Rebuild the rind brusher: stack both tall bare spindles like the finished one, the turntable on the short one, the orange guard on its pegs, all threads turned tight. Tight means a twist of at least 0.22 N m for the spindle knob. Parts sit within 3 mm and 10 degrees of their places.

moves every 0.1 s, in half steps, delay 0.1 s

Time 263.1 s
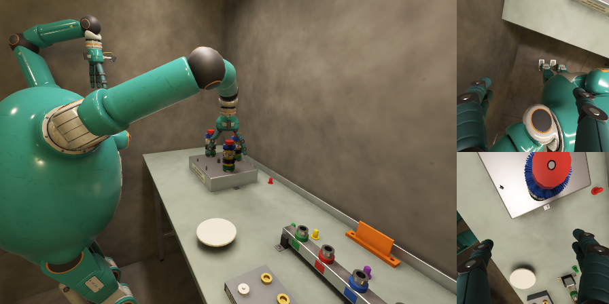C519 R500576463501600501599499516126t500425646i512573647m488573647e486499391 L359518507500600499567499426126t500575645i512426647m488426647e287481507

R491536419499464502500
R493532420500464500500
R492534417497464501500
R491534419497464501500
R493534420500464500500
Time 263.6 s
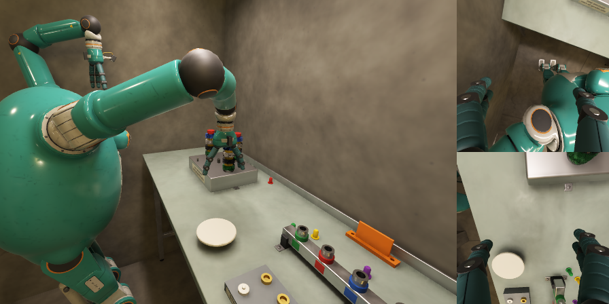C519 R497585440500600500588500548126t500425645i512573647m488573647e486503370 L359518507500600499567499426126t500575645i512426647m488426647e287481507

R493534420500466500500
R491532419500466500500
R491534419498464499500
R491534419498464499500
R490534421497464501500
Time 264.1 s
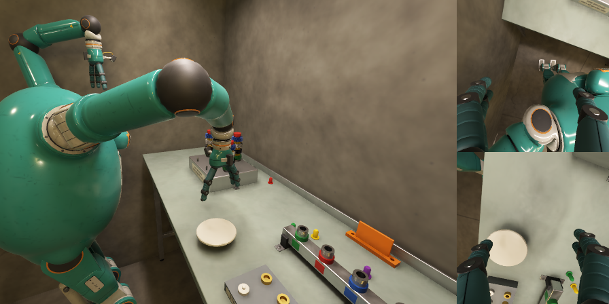C519 R495595418500600500566500575126t500425645i512573647m488573647e480509350 L359518507500600499567499426126t500575645i512426647m488426647e287481507

R492534422499464502500
R492536424500464500500
R491536431498468499500
R494528453498476499500
R498520476500484500500
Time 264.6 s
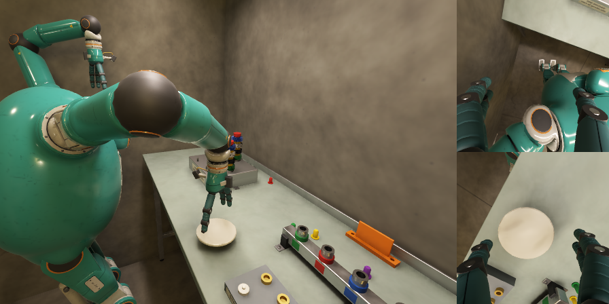C519 R493604397500600500538500592126t500425645i512573647m488573647e470514334 L359518507500600499567499426126t500575645i512426647m488426647e287481507

R500512488500492500500
hold
hold
hold
R502516505
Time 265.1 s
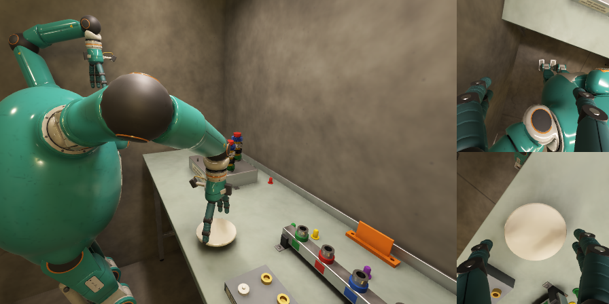C519 R493607394500600500531500595126t500425645i512573647m488573647e468515332 L359518507500600499567499426126t500575645i512426647m488426647e287481507

R504534509500498500500
R506542506
R503538502t500505500i500496500m500496500
R500524500t500512500i500489500m500489500
R498510499t500507503i500495502m500495502
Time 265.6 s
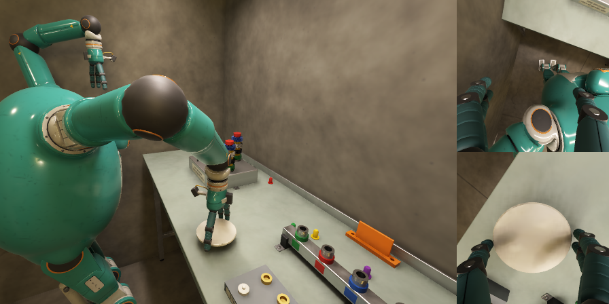C519 R493616395500600500530500595126t500427645i512571647m488571647e473515336 L359518507500600499567499426126t500575645i512426647m488426647e287481507

R500502500t500499500i500499500m500499500
R500502500t500506502i500495501m500495501
Rt500518503i500485503m500485503
Rt500529503i500478503m500478503
Rt500528503
Rt500528503i500478503m500478503
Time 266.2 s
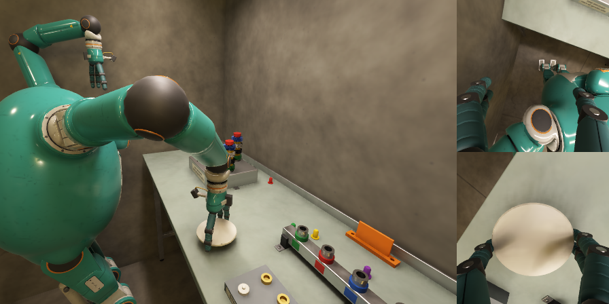C519 R493617395500600500530500595115t500433646i512566647m488566647e473515337 L359518507500600499567499426126t500575645i512426647m488426647e287481507

R499498502
R494488510
R488472525
R479450545
R471434559
R467426566
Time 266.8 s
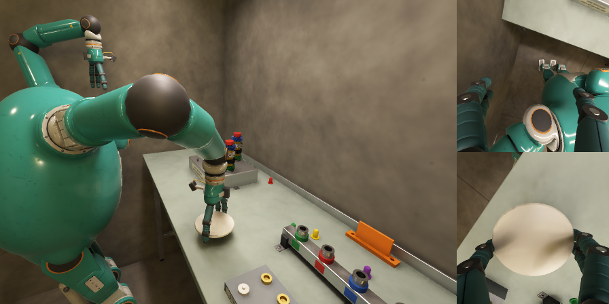C519 R491611400500600500530500595115t500433646i512566647m488566647e474515338 L359518507500600499567499426126t500575645i512426647m488426647e287481507

R466424568
R467422566
R467422566e516472544
R466424568501500503500e520464553
R466424568e517462556
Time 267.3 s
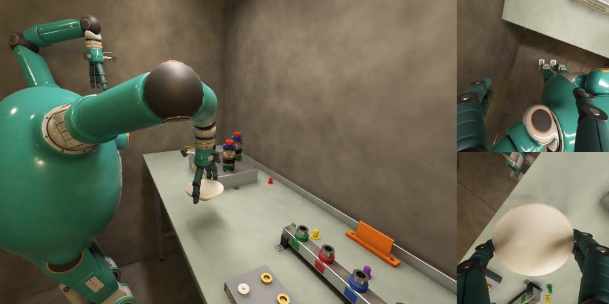C519 R481590418501600500530500595115t500433646i512566647m488566647e478509347 L359518507500600499567499426126t500575645i512426647m488426647e287481507

R467424566
R467424566
R466424568
R465424565
R467424566e495454566
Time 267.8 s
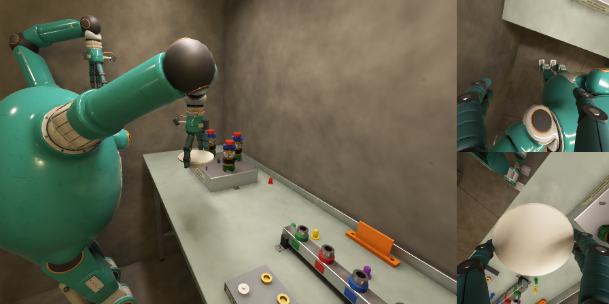C519 R472569436500600500530500595115t500433646i512566647m488566647e482499363 L359518507500600499567499426126t500575645i512426647m488426647e287481507

R467424566
R467424566
R467424566
R467424566
R465424565e473460563
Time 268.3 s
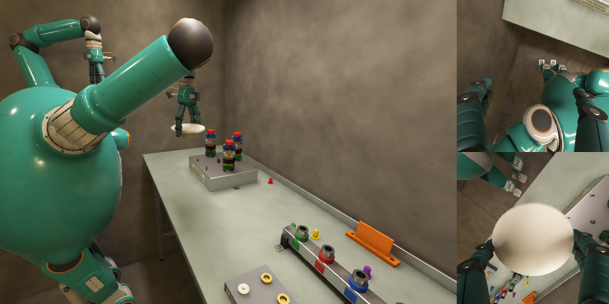C519 R463548454500600499530501595115t500433646i512566647m488566647e479487382 L359518507500600499567499426126t500575645i512426647m488426647e287481507

R465426565e469462563
R470428561e468468565
R476444546
R485466531
R494482515
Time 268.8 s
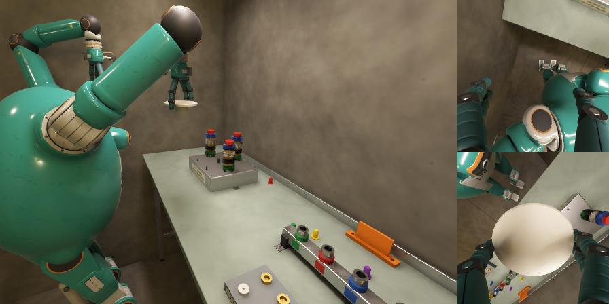C519 R454529471500600499530501595115t500433646i512566647m488566647e471479399 L359518507500600499567499426126t500575645i512426647m488426647e287481507

R498494503
hold
hold
R515492502500504500500
R535490504500508500500
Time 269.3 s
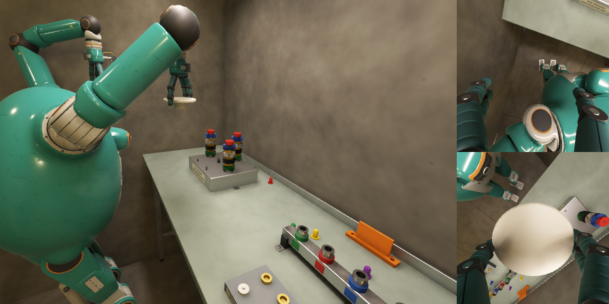C519 R453527473500600500530500595115t500433646i512566647m488566647e470478401 L359518507500600499567499426126t500575645i512426647m488426647e287481507

R560504509502512501500
R579522510500518500500
R586542510500520500500e519522504
R581558511500520500500
R575568510501520498500t500526503m500477503
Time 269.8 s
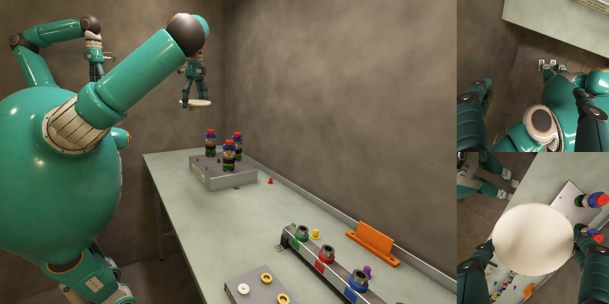C519 R470531475499600500543500590115t500433646i512566647m488566647e474482401 L359518507500600499567499426126t500575645i512426647m488426647e287481507

R571572508501518498500
R569574507501518498500
R564572509501516498500e518532513
R546556508500512500500e512524511
R529534505500508500500e508516507
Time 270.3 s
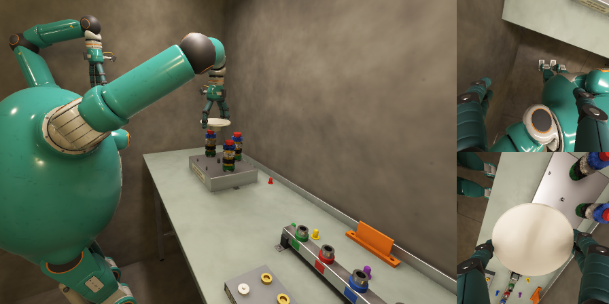C519 R489551478500600500558500582115t500433646i512565647m488565647e480492403 L359518507500600499567499426126t500575645i512426647m488426647e287481507

R513516501
R504504500501502498500
hold
hold
B500499501
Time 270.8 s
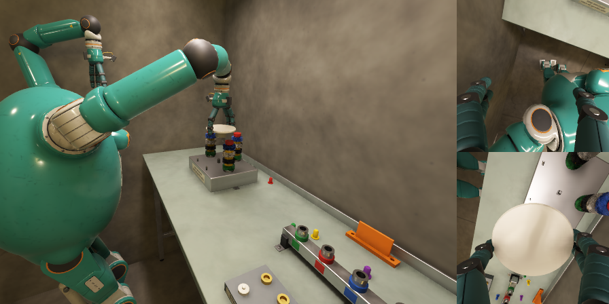C519 R493556479500600500561500579115t500433646i512565647m488565647e481494405 L359518507500600499567499426126t500575645i512426647m488426647e287481507

B501497506
B501491515
B502485525
B504479535
B505474543
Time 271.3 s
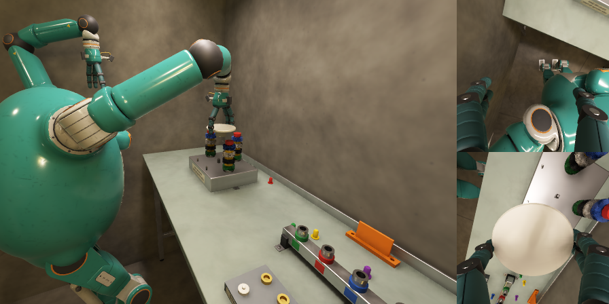C519 R493555483500600500556500583115t500433646i512565647m488565647e485494407 L357518503500600499571499430126t500575645i512426647m488426647e286481502

B506470550
B506468555
B507467558
B507466558
B507467557
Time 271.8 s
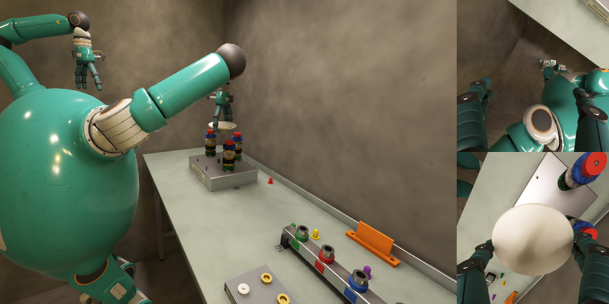C519 R494555497500600500539500592115t500433646i512565647m488565647e500494421 L357518490501600499584499445126t500575645i512426647m488426647e287481475

B506469553
B505472547
R497498500 B504476540
B504482532
B503487523
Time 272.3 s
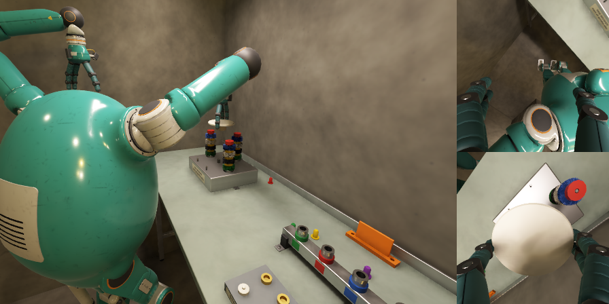C519 R493556509500600500521500598115t500433646i512565647m488565647e512494437 L359518478501600500592499462126t500575645i512426647m488426647e293481449

B501493512
hold
hold
hold
hold
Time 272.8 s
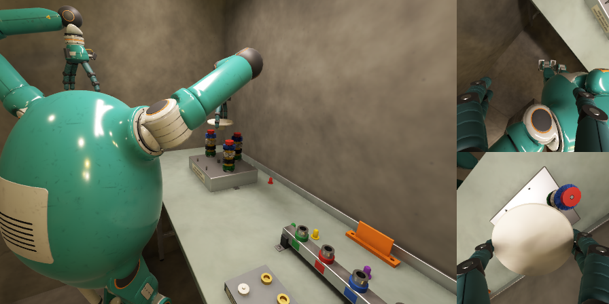C519 R491555512500600500518500598115t500433646i512565647m488565647e515494441 L359518476501600499593499464126t500575645i512426647m488426647e295481444

hold
hold
hold
hold
R500512500
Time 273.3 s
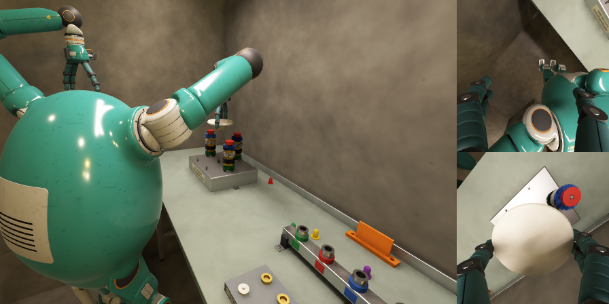C519 R492555512500600500518500598115t500433646i512565647m488565647e515494441 L359518476501600499593499464126t500575645i512426647m488426647e295481444

R500530500
R500554500
R498574501
R498586501e509530513
R498588501e505530516
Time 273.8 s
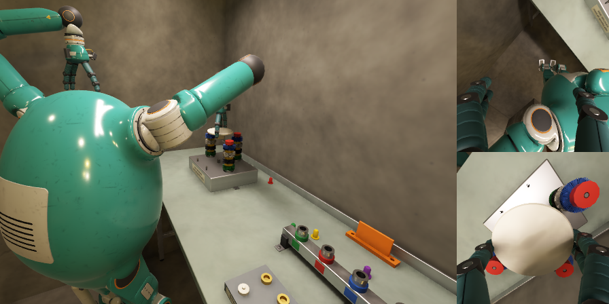C519 R491569512500600500518500598115t500433646i512565647m488565647e517498442 L359518476501600499593499464126t500575645i512426647m488426647e295481444

R500586500e505532516
R499580498e503532515
R499560498
R498536501
R500520500
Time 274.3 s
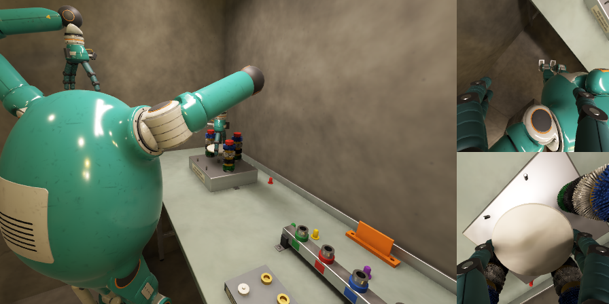C519 R491589512500600500518500598115t500433646i512565647m488565647e518506446 L359518476501600500593499464126t500575645i512426647m488426647e295481444

hold
hold
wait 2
R497508502
R493516504
R495522503
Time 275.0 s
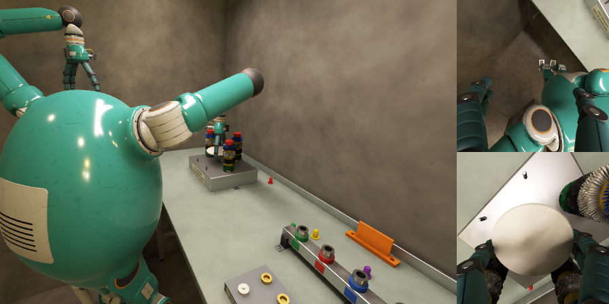C519 R491592512500600500518500598115t500433646i512565647m488565647e518508447 L359518476501600499593499464126t500575645i512426647m488426647e295481444

R498520501
R500512500
hold
hold
hold
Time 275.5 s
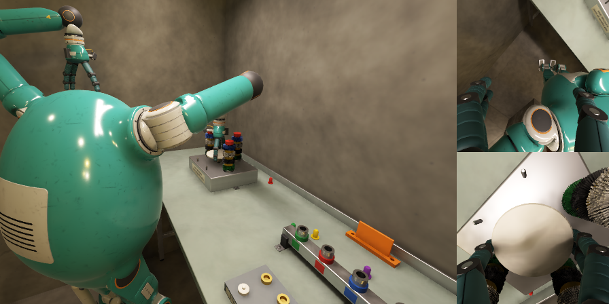C519 R490596512500600500518500598116t500432646i512565648m488565647e517510448 L359518476501600499593499464126t500575645i512426647m488426647e295481444

R500504500
R500510500
R500514500
R498514501t500520503i500484503m500483503
Rt500506501i500495501m500494501
